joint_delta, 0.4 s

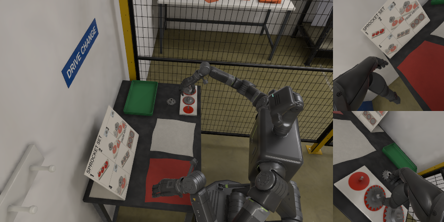R joints 28 60 -5 90 74 -76 -20, 487 -455 939, 0 0 -100, 92 40 0, 48, tips 15 15 124, 21 78 126, 4 78 125, -12 79 122, -28 81 109. L joints 42 54 -14 126 55 -102 38, 428 301 1029, 0 0 -100, -100 0 0, 96, tips 15 12 123, 21 -106 124, 4 -106 125, -13 -107 122, -28 -104 102. Torso joints 294. Base. Camera 335 728 2073, 16 -65 -75, -97 -26 1

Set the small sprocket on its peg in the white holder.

R677382375373342506594500t500500500i500500500m500500500r500500500l500499500 L500500501500501500500500 B500500500
